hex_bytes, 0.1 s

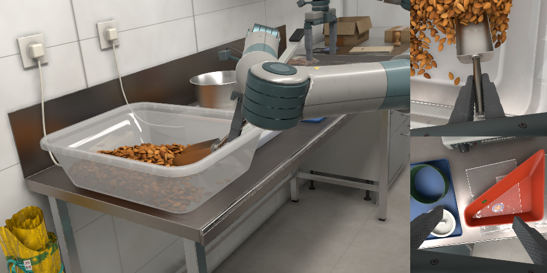R 418 338 1800, 0 100 0, 79 0 62, 128. L 35 405 1131, -32 94 12, 35 0 94, 14. Base. Camera 508, -3 33 94, 99 10 0

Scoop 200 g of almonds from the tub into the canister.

8067FC8048008008000008717FF8887F485F7FEFFF800800800
